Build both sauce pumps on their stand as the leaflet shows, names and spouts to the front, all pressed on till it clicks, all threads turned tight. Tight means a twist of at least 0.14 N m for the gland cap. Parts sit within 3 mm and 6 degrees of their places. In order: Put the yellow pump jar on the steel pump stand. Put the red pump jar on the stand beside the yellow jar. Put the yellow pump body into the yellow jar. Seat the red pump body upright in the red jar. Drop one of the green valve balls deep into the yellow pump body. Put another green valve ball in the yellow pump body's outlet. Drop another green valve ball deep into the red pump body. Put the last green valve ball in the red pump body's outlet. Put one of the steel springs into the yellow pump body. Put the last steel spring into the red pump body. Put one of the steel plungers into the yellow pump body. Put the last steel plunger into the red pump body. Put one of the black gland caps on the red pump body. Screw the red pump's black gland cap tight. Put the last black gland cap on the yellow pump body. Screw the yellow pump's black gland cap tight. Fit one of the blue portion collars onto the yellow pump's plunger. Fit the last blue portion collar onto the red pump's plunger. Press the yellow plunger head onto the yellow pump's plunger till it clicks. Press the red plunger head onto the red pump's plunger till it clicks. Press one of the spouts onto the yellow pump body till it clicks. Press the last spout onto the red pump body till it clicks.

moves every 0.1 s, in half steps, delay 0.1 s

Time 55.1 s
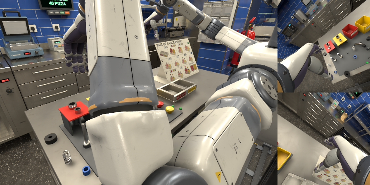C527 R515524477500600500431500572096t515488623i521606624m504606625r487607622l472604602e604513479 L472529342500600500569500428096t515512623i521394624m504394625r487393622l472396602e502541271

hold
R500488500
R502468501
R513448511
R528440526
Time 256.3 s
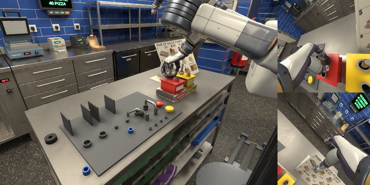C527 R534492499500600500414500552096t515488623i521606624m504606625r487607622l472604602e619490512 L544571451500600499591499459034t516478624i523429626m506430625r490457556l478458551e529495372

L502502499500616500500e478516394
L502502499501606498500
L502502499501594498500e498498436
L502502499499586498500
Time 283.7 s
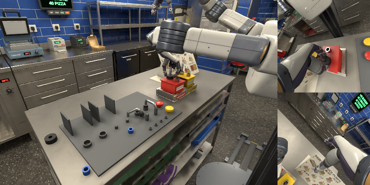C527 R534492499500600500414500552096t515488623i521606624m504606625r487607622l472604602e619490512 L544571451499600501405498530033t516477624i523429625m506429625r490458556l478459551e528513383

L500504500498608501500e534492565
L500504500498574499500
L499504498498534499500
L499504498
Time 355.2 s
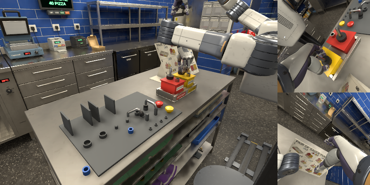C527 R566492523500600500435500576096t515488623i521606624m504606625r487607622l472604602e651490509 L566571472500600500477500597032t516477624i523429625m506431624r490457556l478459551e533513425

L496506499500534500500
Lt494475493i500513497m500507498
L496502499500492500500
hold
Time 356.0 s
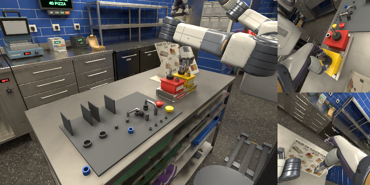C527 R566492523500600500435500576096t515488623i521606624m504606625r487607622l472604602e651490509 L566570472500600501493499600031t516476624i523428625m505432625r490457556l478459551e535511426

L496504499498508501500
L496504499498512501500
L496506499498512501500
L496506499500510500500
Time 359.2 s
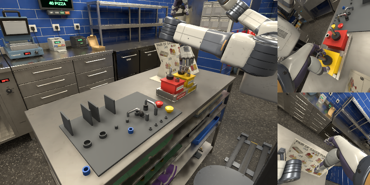C527 R566492523500600500435500576096t515488623i521606624m504606625r487607622l472604602e651490509 L566570472500600501497499600046t515484625i523423625m506422625r490460565l478460557e536511426

L495472497e510462499
L496452499498506501500e509456495
L498442499l501500501e509456494
L500444500e509460494
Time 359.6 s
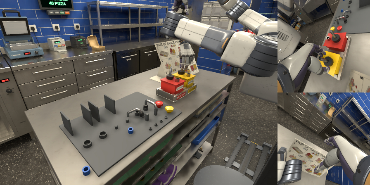C527 R566492523500600500435500576096t515488623i521606624m504606625r487607622l472604602e651490509 L566565472500600500501500600046t515484625i523423625m506422625r490460566l478460559e537505426

L500458500e512464497
L500478500e507478496
L500492500
hold
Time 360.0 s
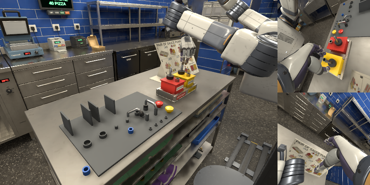C527 R566492523500600500435500576096t515488623i521606624m504606625r487607622l472604602e651490509 L566556472500600500501500600046t515484625i523423625m506422625r490460566l479461559e539498425

hold
B500499501
B500495510
B501486527
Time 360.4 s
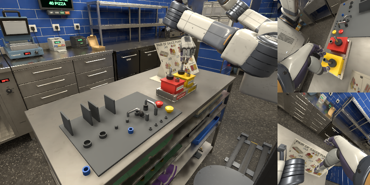C527 R566492523500600500434500576096t515488623i521606624m504606625r487607622l472604602e651490509 L566556472500600500501500600046t515484625i523423625m506422625r490460566l479461559e539498425

B501476545
B500469557
B500467562
B499469558
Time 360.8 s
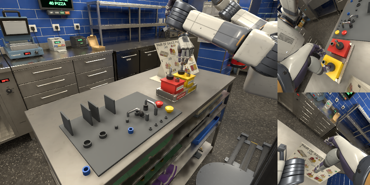C527 R555492518500600500425500566096t515488623i521606624m504606625r487607622l472604602e642490515 L562556468500600500487500599046t515484625i523423625m506422625r490460566l479461559e542498418

B497475548
B497484532
hold
hold
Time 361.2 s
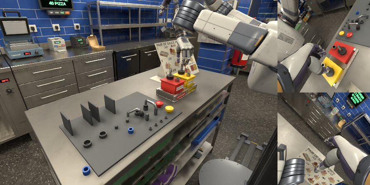C527 R547492512500600500417500556096t515488623i521606624m504606625r487607622l472604602e632490520 L560556463500600500475500597046t515484625i523423625m506422625r490460566l479461559e547498410

hold
hold
hold
L502496499
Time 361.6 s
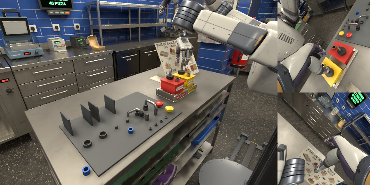C527 R547492512500600500417500556096t515488623i521606624m504606625r487607622l472604602e632490520 L560556463500600500475500597046t515484625i523423625m506422625r490460566l479461559e547498410

L500478500e510476497
L497460497500498500500e515456494
L493460483500490500500e505458480
L490472463500478500500t500495500i500505500m500505500e485472460
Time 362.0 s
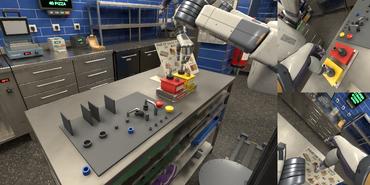C527 R547492512500600500417500556096t515488623i521606624m504606625r487607622l472604602e632490520 L560551462500600500474500597046t515484625i523423625m506422625r490460566l479461559e548494410

L480488441500466500500e466484435
L471496421500454500500t500499499i500501500m500501500e455488410
L463502400500442500500t501492498i500503499m500503499l500500499e450490383
L459502387500434500500t500499500i501500500m501500500l500501500e452492360
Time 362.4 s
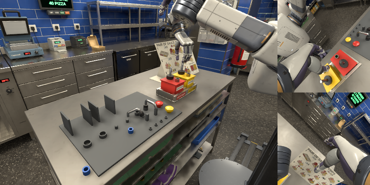C527 R547492512500600500417500556096t515488623i521606624m504606625r487607622l472604602e632490521 L555549450500600500450500587039t515480624i523426625m506426625r490460566l479461559e543489398

L458500381499430498500t500492499i500504499m500504499r500500499l500500499e462496349
L456500383499428498500t501485497i499508499m500508498r500500497l500500498e475502345
L451502385500428500500t500502500i500500501m500500501r500500501l500500501e487508344
L446502390500430500500i500497501e499516349
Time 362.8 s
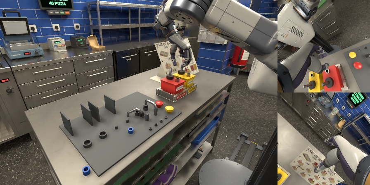C527 R547492512500600500417500556096t515488623i521606624m504606625r487607622l472604602e632491520 L547549426500600500415500553021t516468622i523433624m506432624r490460564l479461558e535488368

L441502394500430500500e510522359
L433502398499428498500e515542363
L426502402500428500500e520554375
L417502406500430500500e527550391
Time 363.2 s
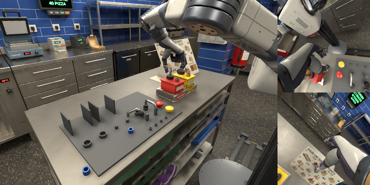C527 R547492512500600500417500556096t515488623i521606624m504606625r487607622l472604602e632490521 L534549405500600500400500506035t515478624i523428625m507428626r490460566l479461560e536493339

L410500410498430501500e530540411
L408500417498430501500e528542426
L404504420498430501500e523546440
L400512421500430500500e521536453
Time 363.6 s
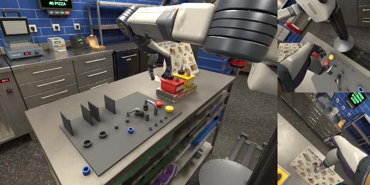C527 R547492512500600500417500556096t515488623i521606624m504606625r487607622l472604602e632490520 L514550385500600500412500452035t515478624i523428625m507428626r490460566l479461560e542505317

L403534424500432500500e517528464
L410560433501438502500e513532472
L428592447499452502500e509540479
L448612462499466502500
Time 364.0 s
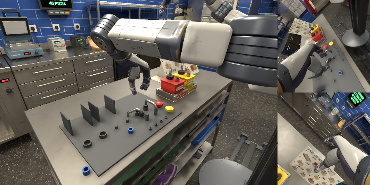C527 R547492512500600500417500556096t515488623i521606624m504606625r487607622l472604602e632490521 L496561371501600500440501420035t515478624i523428625m507428626r490460566l479461560e545512311

L467622478499478502500
L483614490501488502500
L493592496
L498566499
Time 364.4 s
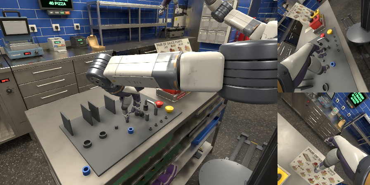C527 R547492512500600500417500556096t515488623i521606624m504606625r487607622l472604602e632490521 L492581368501600500449500414035t515478624i523428625m507428626r490460566l479461560e544517310

L501532502
L502510501
L502500501500500500500
L500500500
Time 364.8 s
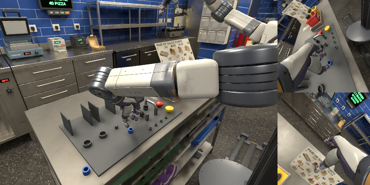C527 R547492512500600500417500556096t515488623i521606624m504606625r487607622l472604602e632490520 L492588368500600500449500414035t515478624i523428625m507428626r490460566l479461560e544519311

hold
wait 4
L499518498
L498540499
L498552499
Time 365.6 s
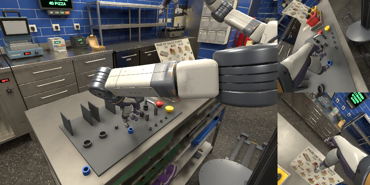C527 R547492512500600500417500556096t515488623i521606624m504606625r487607622l472604602e632490521 L491589368500600500449500414035t515478624i523428625m507428626r490460566l479461560e543520312

L500546500
L500528500
hold
L500500500501500502500
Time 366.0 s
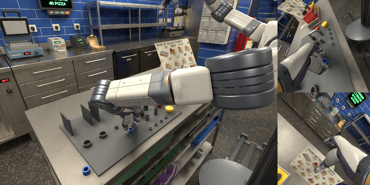C527 R547492512500600500417500556096t515488623i521606624m504606625r487607622l472604602e632490520 L491598368500600500449500414035t515478624i523428625m507428626r490460566l479461560e542522313

Lt500495501i500505500m500506500
hold
Lt500495500i500505500m500506500
Lt500494500i500505500m500506500
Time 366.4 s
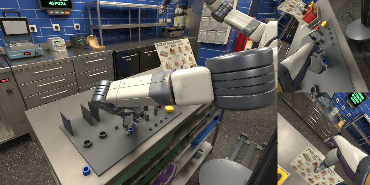C527 R547492512500600500417500556096t515488623i521606624m504606625r487607622l472604602e632490521 L491598368500600500449500414028t515475625i523432625m507432626r490460566l479461560e542522313

Lt500494500i500505500m500506500
Li500505500m500506500
Lt500495500i500505500m500506500
Lt500500499i500505500m500501499
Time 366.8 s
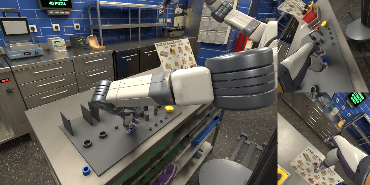C527 R547492512500600500417500556096t515488623i521606624m504606625r487607622l472604602e632490521 L491597368500600500449500414017t515470625i524438626m507439626r490460566l479461560e542522313

Lt500496499i500501500m500503499
Lt500491498i500502499m499504498r500500499l500500499
Lt501487497i499503498m499506498r500500497l501500497
Lt500490498m500505498
